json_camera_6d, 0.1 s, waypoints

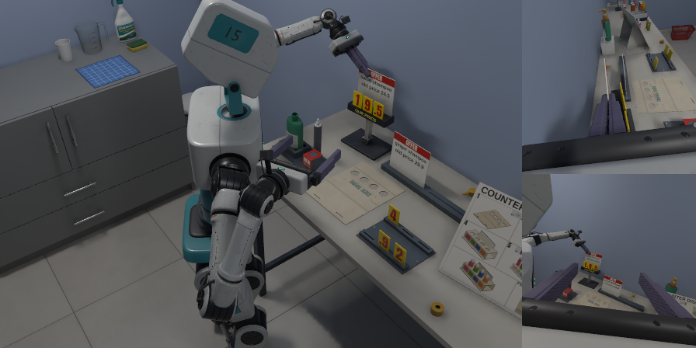R 132 -66 1414, 55 -49 68, 84 28 -47, 128. L 400 -377 2058, 56 81 -14, -76 45 -47, 2. Base. Camera 1323, -4 -78 -63
{"right": {"position": [0.132, -0.066, 1.414], "rotation": [-0.036, -0.825, -0.564, 0.836, 0.284, -0.469], "gripper": 0.128}, "left": {"position": [0.400, -0.377, 2.058], "rotation": [0.322, -0.370, -0.872, -0.761, 0.446, -0.470], "gripper": 0.002}, "base": [0.000, 0.000, 0.000]}

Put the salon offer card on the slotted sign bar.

{"right": {"position": [0.131, -0.066, 1.413], "rotation": [-0.036, -0.825, -0.565, 0.836, 0.284, -0.469], "gripper": 0.128}, "left": {"position": [0.400, -0.377, 2.058], "rotation": [0.322, -0.370, -0.872, -0.761, 0.447, -0.470], "gripper": 0.036}, "base": [0.000, 0.000, 0.000]}
